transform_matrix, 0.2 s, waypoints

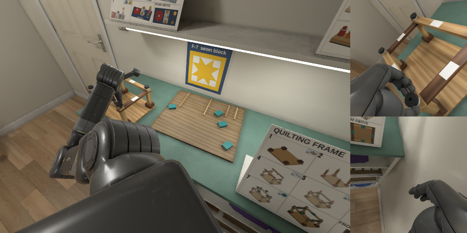R 277 -376 204, -25 4 -97, 95 -16 -26, 96, tips 15 -12 123, 21 106 124, 4 106 125, -13 107 122, -28 104 102. L 31 662 172, 0 0 -100, 20 -98 0, 25, tips 16 -27 125, 24 -66 126, 6 -67 125, -10 -40 66, -21 -39 59. Base. Head 62 46. Camera 27 71 619, 33 62 -72, 88 -47 0
right matrix: 0.168 0.953 -0.253 0.277 0.986 -0.162 0.045 -0.376 0.002 -0.257 -0.966 0.204; gripper: 0.096; thumb: 0.015 -0.012 0.123; index: 0.021 0.106 0.124; middle: 0.004 0.106 0.125; ring: -0.013 0.107 0.122; little: -0.028 0.104 0.102
left matrix: 0.980 0.197 -0.003 0.031 0.197 -0.980 0.003 0.662 -0.002 -0.004 -1.000 0.172; gripper: 0.025; thumb: 0.016 -0.027 0.125; index: 0.024 -0.066 0.126; middle: 0.006 -0.067 0.125; ring: -0.010 -0.040 0.066; little: -0.021 -0.039 0.059
base: 0.000 0.000 0.000
head: 1.082 0.800

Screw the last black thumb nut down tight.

right matrix: 0.168 0.953 -0.252 0.277 0.986 -0.163 0.042 -0.376 -0.001 -0.255 -0.967 0.204
left matrix: 0.992 0.128 -0.002 0.032 0.128 -0.992 0.003 0.661 -0.001 -0.003 -1.000 0.172; gripper: 0.008; thumb: 0.015 -0.032 0.125; index: 0.024 -0.060 0.126; middle: 0.006 -0.062 0.125
base: 0.000 0.001 0.000
